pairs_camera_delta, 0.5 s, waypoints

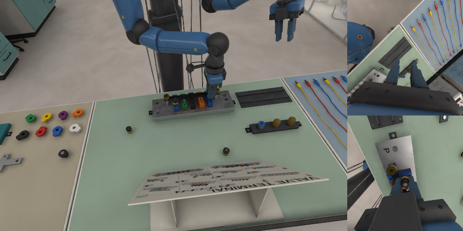R 157 -96 748, 7 60 80, 10 79 -60, 23. L 428 -303 679, 31 74 60, 64 31 -71, 31. Base. Camera 659, -7 -59 -80

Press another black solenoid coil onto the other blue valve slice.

R: position x=+1 y=+8 z=+10 rotation rx=-0.1 ry=+0.1 rz=+0.1 grip=-10 | L: position x=+0 y=+0 z=+0 | base forward=+0 left=+0 turn_left=+0.0
